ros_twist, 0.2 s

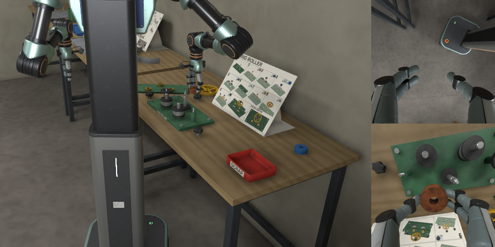R 235 -333 1006, 0 0 -100, 93 37 -1, 45, tips 0 -31 145, 12 31 146, -12 31 147. L 286 273 1040, 0 0 -100, -95 -33 0, 55, tips 0 37 145, 12 -35 147, -12 -36 147. Base. Camera -1504 -210 1687, 89 -4 -45, -3 -100 3

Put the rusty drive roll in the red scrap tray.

right_twist: {linear: {x: -0.003, y: -0.003, z: -0.001}, angular: {x: 0.00, y: 0.00, z: 0.00}}
right_gripper: {position: 0.030}
right_thumb: {thumb_x: 0.000, thumb_y: 0.000, thumb_z: 0.000}
right_index: {index_x: 0.000, index_y: 0.000, index_z: 0.000}
right_middle: {middle_x: 0.000, middle_y: 0.000, middle_z: 0.000}
left_twist: {linear: {x: -0.002, y: -0.002, z: 0.001}, angular: {x: 0.00, y: 0.00, z: 0.00}}
left_gripper: {position: 0.056}
left_thumb: {thumb_x: 0.000, thumb_y: 0.000, thumb_z: 0.000}
left_index: {index_x: 0.000, index_y: 0.000, index_z: 0.000}
left_middle: {middle_x: 0.000, middle_y: 0.000, middle_z: 0.000}
cmd_vel: {linear: {x: -0.082, y: -0.099}, angular: {z: -0.45}}
